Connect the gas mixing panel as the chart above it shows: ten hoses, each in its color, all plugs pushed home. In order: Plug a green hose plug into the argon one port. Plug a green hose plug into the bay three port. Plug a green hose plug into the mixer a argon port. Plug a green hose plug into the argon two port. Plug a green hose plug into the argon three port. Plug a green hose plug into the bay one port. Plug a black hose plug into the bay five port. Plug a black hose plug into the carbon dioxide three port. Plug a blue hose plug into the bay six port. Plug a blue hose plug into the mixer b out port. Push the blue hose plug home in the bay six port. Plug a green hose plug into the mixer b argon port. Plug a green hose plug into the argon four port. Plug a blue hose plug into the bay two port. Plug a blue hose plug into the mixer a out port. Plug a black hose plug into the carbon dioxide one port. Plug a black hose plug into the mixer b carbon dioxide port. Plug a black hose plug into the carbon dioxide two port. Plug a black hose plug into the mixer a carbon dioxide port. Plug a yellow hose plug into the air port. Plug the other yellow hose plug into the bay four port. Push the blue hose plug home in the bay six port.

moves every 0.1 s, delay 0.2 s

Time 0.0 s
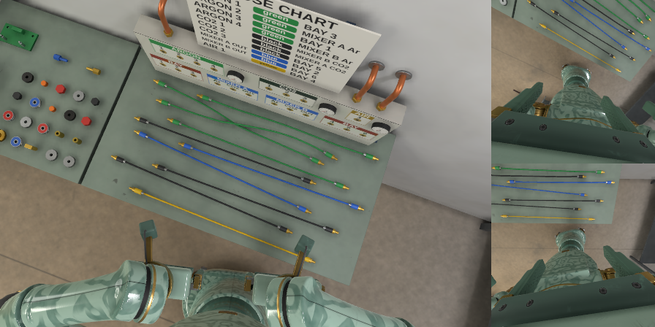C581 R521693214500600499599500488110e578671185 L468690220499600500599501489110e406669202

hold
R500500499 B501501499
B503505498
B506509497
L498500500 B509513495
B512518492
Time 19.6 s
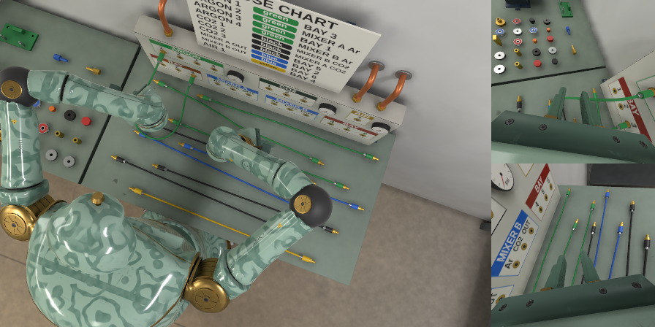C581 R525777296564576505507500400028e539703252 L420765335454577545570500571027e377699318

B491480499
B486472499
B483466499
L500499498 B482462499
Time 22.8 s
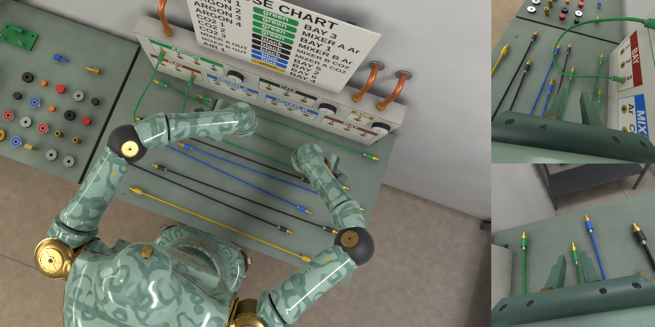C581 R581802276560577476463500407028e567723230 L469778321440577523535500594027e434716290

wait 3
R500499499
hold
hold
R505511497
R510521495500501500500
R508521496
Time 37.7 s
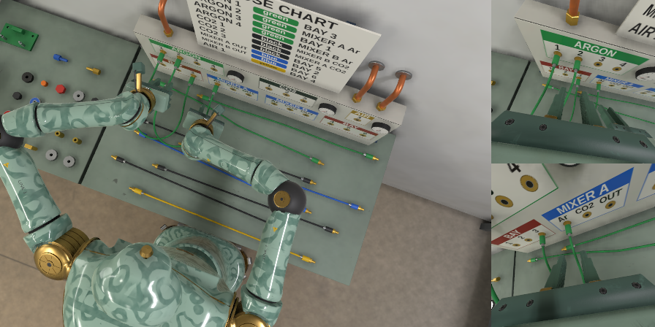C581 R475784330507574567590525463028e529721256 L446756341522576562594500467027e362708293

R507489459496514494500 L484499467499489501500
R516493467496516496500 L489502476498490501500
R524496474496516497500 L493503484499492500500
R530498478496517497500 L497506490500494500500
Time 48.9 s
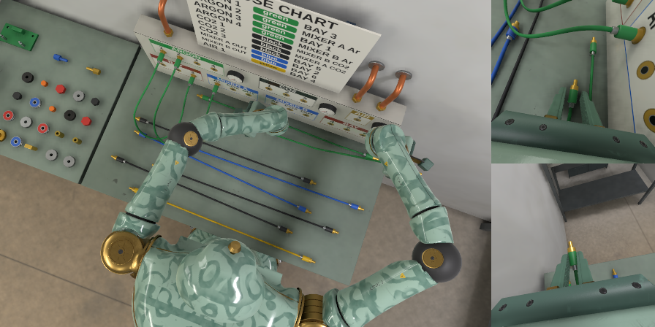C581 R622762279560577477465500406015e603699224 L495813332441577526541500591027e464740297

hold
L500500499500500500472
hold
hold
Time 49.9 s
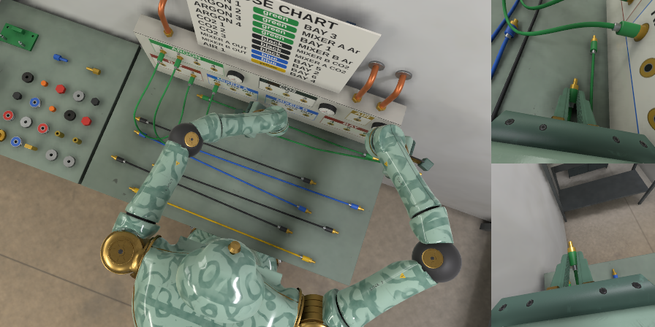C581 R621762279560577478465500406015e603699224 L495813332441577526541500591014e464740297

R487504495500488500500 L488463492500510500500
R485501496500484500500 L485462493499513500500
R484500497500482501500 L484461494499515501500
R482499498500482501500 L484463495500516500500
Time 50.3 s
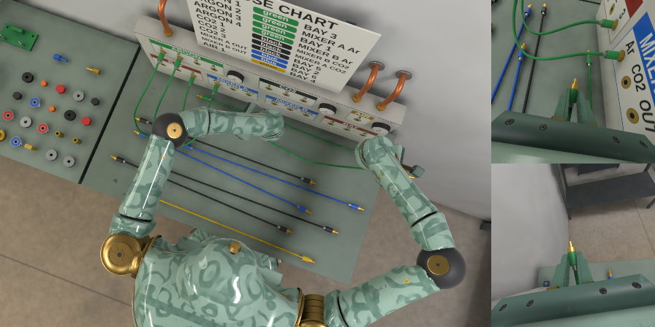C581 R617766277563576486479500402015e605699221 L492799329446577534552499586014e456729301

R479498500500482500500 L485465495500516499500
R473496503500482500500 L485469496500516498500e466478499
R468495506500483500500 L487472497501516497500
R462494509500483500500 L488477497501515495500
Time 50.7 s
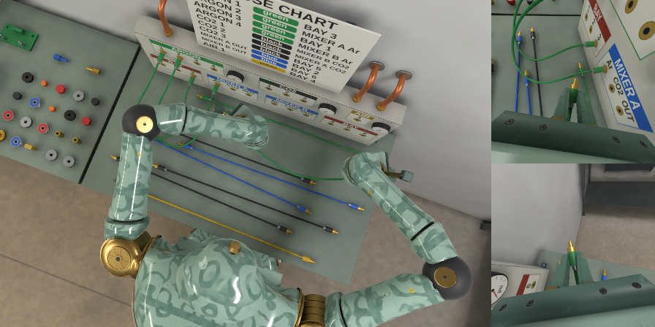C581 R608765276564576504506500400015e607698216 L485783327457577546571498570014e443714302

R457493512500483501500 L490481498501515494500
R452492515500483501500 L490484498502516493500
R449491516500483500500 L491486498502516492500
R447491516500483500500 L492487498502516491500
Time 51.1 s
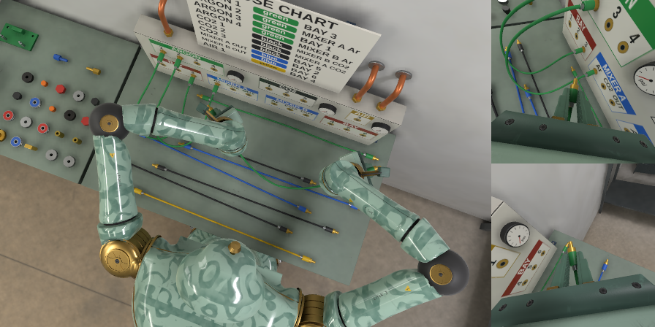C581 R591763281561576521532500405015e604694219 L480774326475579556586491551014e426708300

R447491516500484501500e478496522 L492487498501516491500
R448491516500484501500e479498521 L492487498501516491500
R448491517500483501500 L492487497502516491500
R447490517500483500500 L493486497502516491500
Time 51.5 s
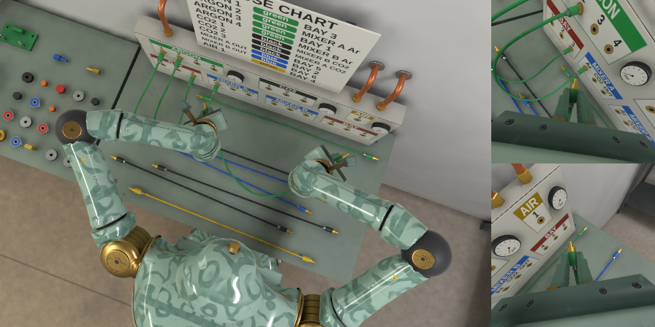C581 R568759288554576535555500416015e594691228 L477768325501579561593478528014e407709297

R447490516500483500500 L493487497502516491500
R447491516500483501500 L492487497502516491500
R448491516500483501500 L492486496501516491500
R447490516500483500500 L492485495501517491500
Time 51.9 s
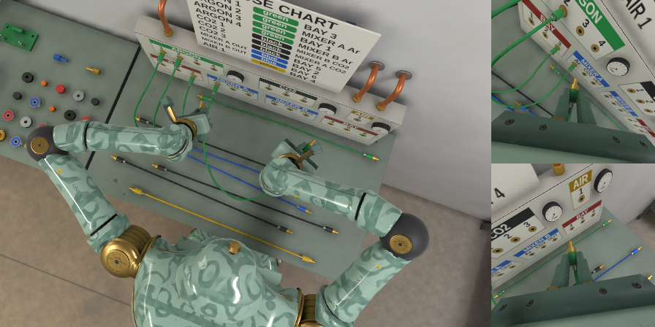C581 R545755296543576548574500433015e583689237 L473762324526576560593464504014e388715289

R447490515501483500500 L492486495502517491500
R446490515501483501500e474504514 L492486496502516491500
R450491514500484501500e476506513 L493487496501515492500
R470495509500490501500 L496491497500509495500
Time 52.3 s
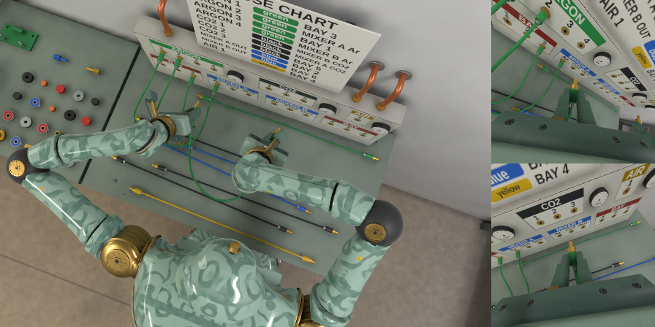C581 R521751302530576557589499454015e570688243 L470756322550569552586453480014e373723277

L498496499500503498500
hold
R501499500
hold
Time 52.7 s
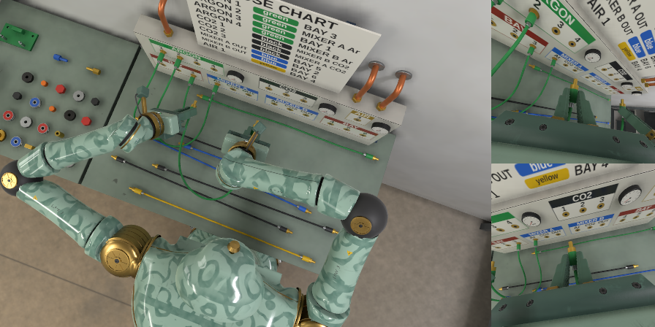C581 R511749306522577560594500465015e564690247 L468753322560565546580448470014e367727270

hold
L500500500
R500499500
L500500500
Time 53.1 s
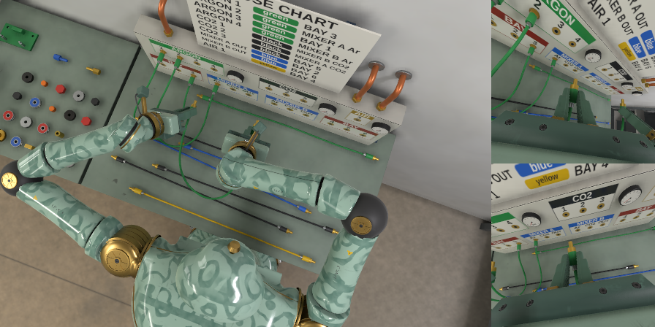C581 R511749306522577560594500465015e564690247 L468753322560565546580448470014e367727270

hold
hold
hold
B500501500
B499507500
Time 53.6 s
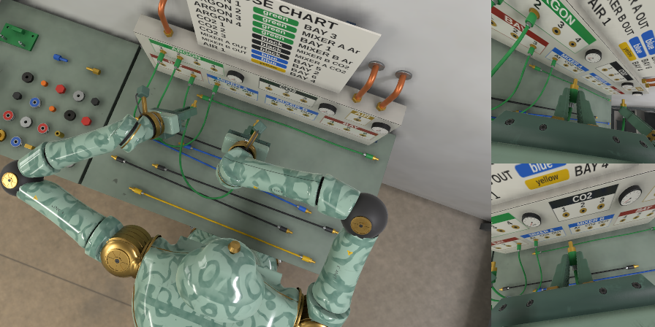C581 R510749306522577560594500465015e564690247 L468753322560565546580448470014e367727270

B498515500
R498499500500500499500 B498523500
B497530499
R499500500 B496536499
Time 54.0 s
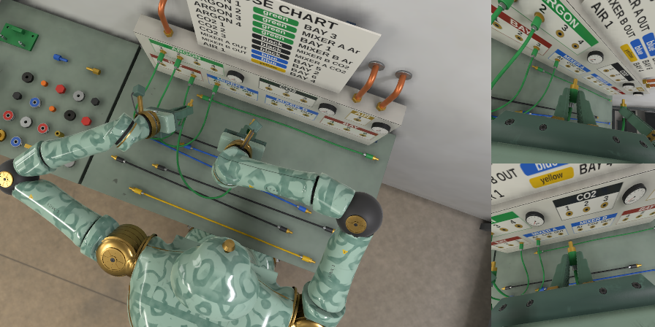C581 R506749307522577560594501465015e560690248 L464753323560566546580448470014e364727271

B495540500
B495544500
B495547499
B495548499
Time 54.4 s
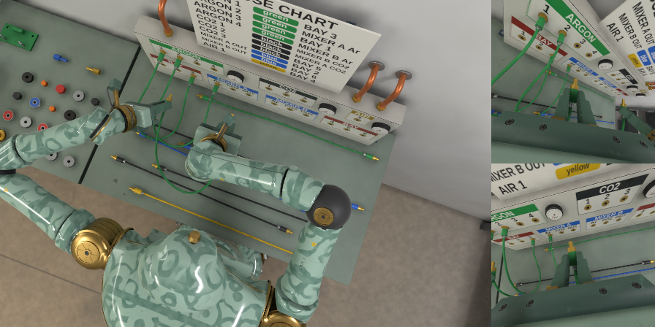C581 R490749311522577560594500465015e545690251 L448753327560565546580448470014e349727275

B495547500
B495545500
B495542499
B496537499
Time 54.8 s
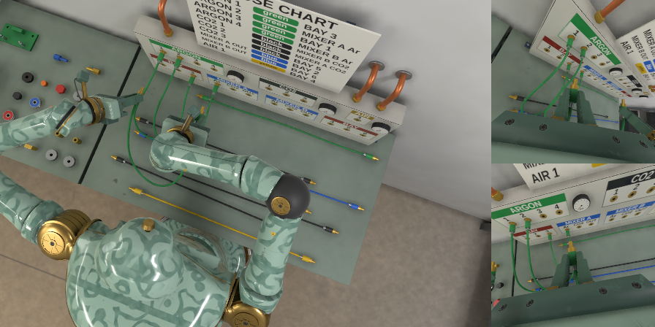C581 R470749316523577560594500465015e525690256 L427753332560565546580448470014e329727280

B497531500
B497524500
B498516500
B499508500
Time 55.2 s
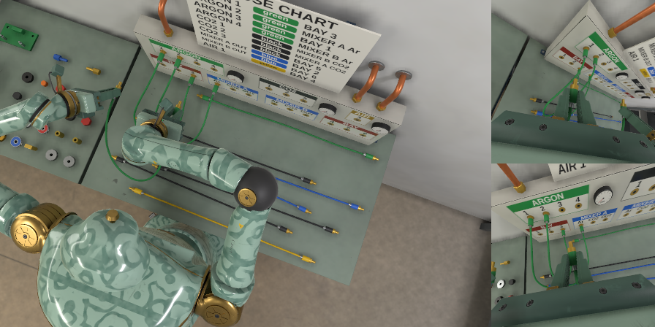C581 R455749320523577560594500465015e509690260 L413753336560565546580448470014e313727285

hold
hold
hold
hold
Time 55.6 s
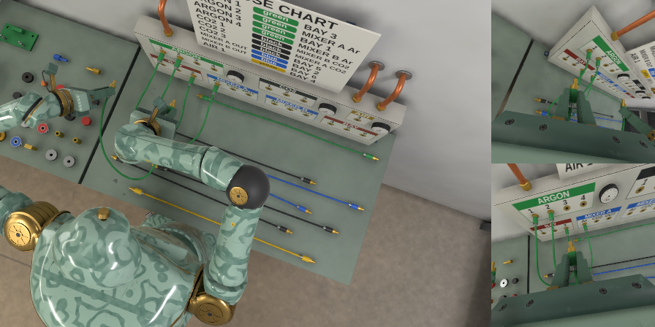C581 R453749321523577560594500465015e505690261 L410753337560565546580448470014e309727286

hold
hold
R504503509 L501519510499500496500
R507507519 L502538520497500492500
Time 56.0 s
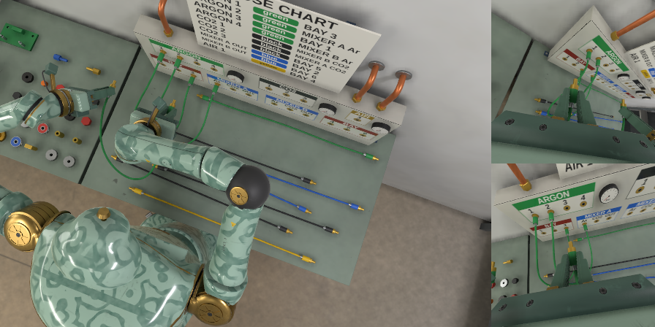C581 R453749321523577560594500465015e505690261 L410753337560565546580448470014e309727286

R508509524 L503545524496500490500
R508509523 L504544524497500491500
R509509521 L509542521498499492500
R508509521 L515538517498499493500
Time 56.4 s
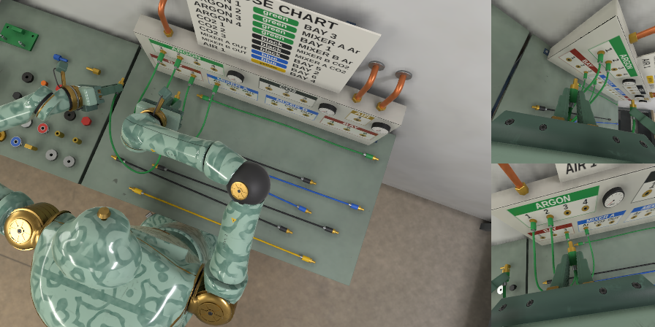C581 R456752329523577560594500465015e505693263 L411769345567560543573438472014e309731287

R508511520 L523534514498500495500
R508513519 L529531512499500497500
R506515519 L531525511500500498500
R505516520 L530519511
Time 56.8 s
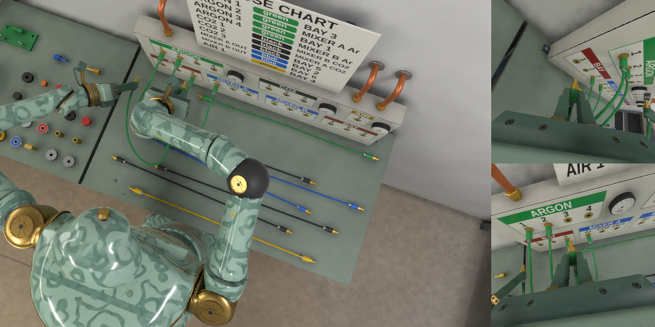C581 R459757338523577560594500465015e505698266 L419785353572555541568431475014e316735295

R504514519 L524513511500499499500
R503510515 L516508511
R502505509 L508502508
R501501504 L503500503
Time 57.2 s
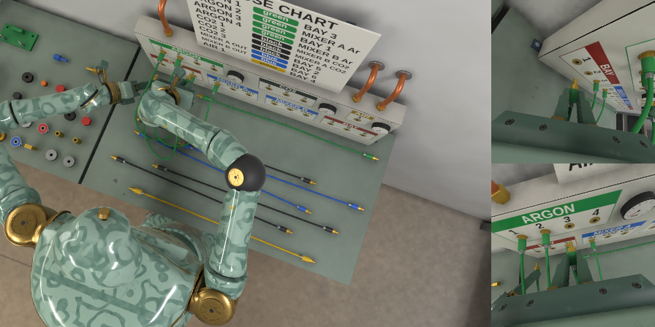C581 R461764347523577560594500465015e504705270 L431793358573554541566429475014e327741304

hold
hold
hold
hold
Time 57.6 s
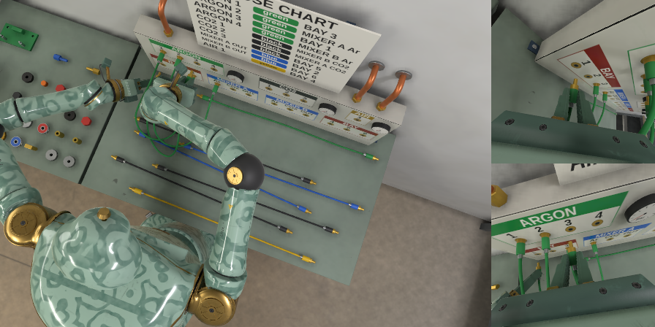C581 R462765349523577560594500465015e503706271 L432793359573554542566429475014e329742306

hold
hold
R500499498
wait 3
R502499501 L501500503
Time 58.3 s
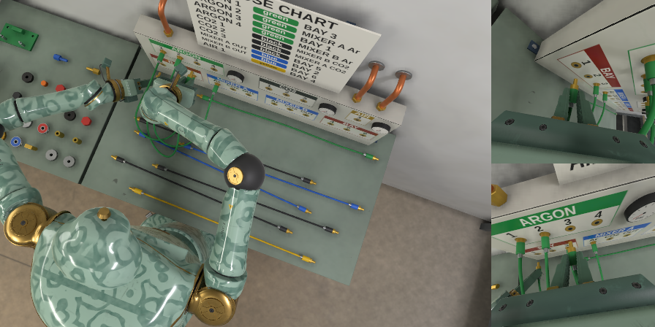C581 R462765348523577560594500465015e503706270 L433793359573554542566429475014e329742306

R503499503 L501500506e505493504
R504499504 L501501506499501500500e506492505
R504499503 L500500506e505495504
R504499503 L501500506e504497503
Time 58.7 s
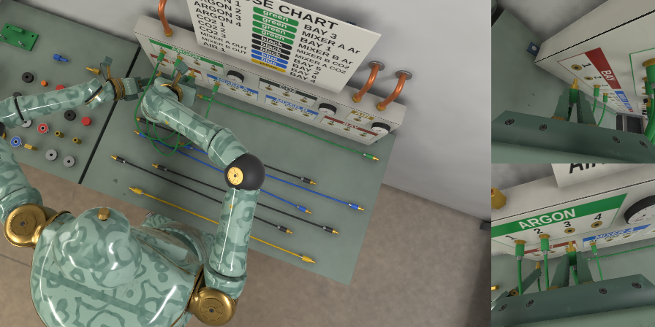C581 R463765350523577560594500465015e504706270 L433794361573554541566429475014e330741306

R503499504 L501500505e505497503
R502500504 L502499505
R502500504 L502499505
R502499504 L501500504
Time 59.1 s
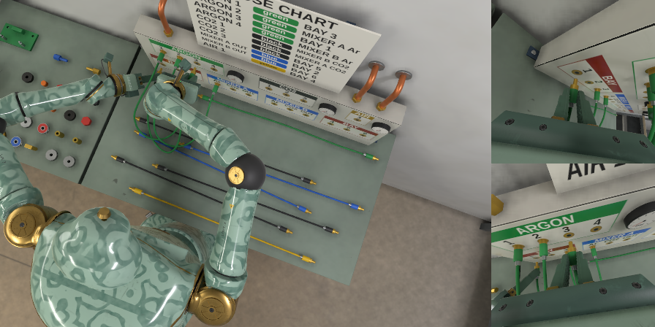C581 R464765351523577560594500465015e504707271 L433794364574554540566429475014e332739308

R502499504 L501499504
R501499503 L502498503
R501499503 L502499503
R501499503 L501500503
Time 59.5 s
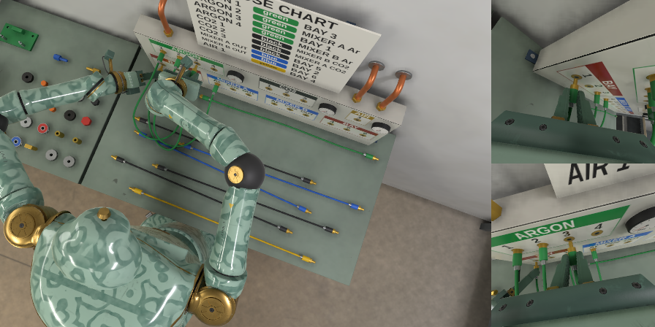C581 R465765353523577560594500465015e503708271 L434794366573554540566429475014e334738309

R501499503 L501499503
R501499502 L501499502
R501499502 L501499503
R502499503 L502499504
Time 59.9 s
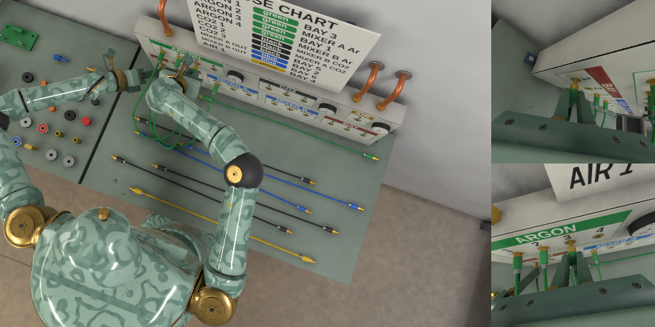C581 R465765355522577560594500465015e503709271 L435794367573555540566429475014e335737310

R503499504 L502499504
R502499504
hold
hold
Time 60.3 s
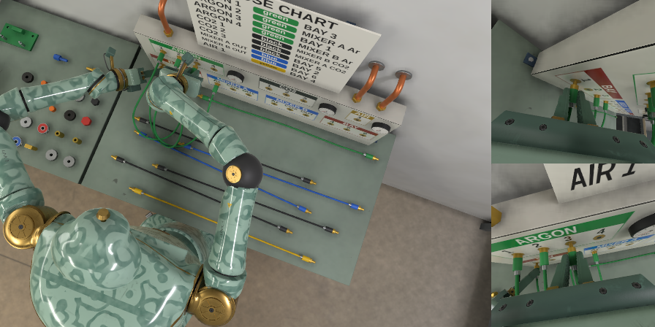C581 R466765356522577559594500465015e503709272 L435794368573555540566429475014e336736310

R504499506 L503500507
R505499510 L505500511
R506499513 L505499513
R506499514 L506499515
